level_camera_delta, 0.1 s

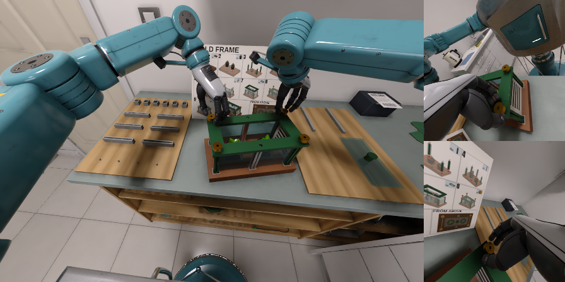R 234 273 377, 0 100 0, 89 0 45, 32, tips 15 24 124, 24 70 125, 6 70 125. L -2 274 348, 0 100 0, -74 0 67, 32, tips 15 -24 124, 24 -71 126, 6 -70 125. Base. Head 6 49. Camera 1256, 0 75 66, 100 0 0

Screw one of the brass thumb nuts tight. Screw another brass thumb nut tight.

R501500499500449500501t500500500i500501500m500500500 L499499499500449499501t500500500i500500500m500500500 B500500500 E500499
